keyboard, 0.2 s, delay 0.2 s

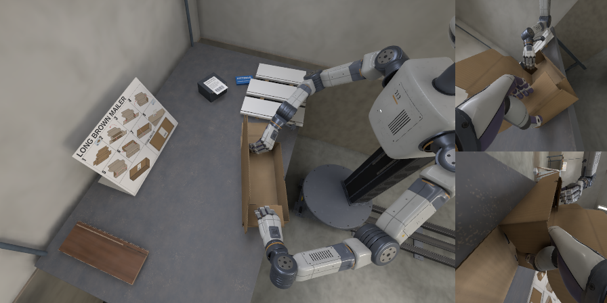R 117 942 566, -75 66 0, 0 0 -100, 0, tips 15 41 124, 20 54 126, 4 52 126, -12 50 122, -28 51 109. L 135 889 213, -21 91 36, -7 36 -93, 56, tips 15 -12 125, 21 -83 125, 4 -83 125, -13 -83 121, -28 -85 109. Base. Camera 982, 0 86 50, 100 0 0

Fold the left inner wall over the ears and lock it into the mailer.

L> index 1 1 0
